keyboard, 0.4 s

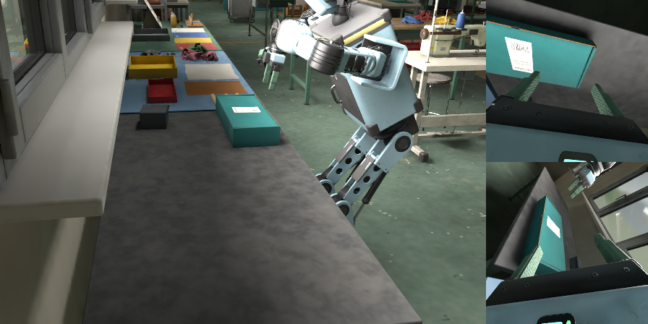R 106 507 2319, -20 11 -97, -27 -96 -5, 100. L 108 479 1890, -22 97 -5, 17 -1 -99, 100. Base. Camera 710, 1 40 92, 100 -2 0

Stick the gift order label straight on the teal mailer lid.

R> a1 r4 w9 L> d6 r7 s14
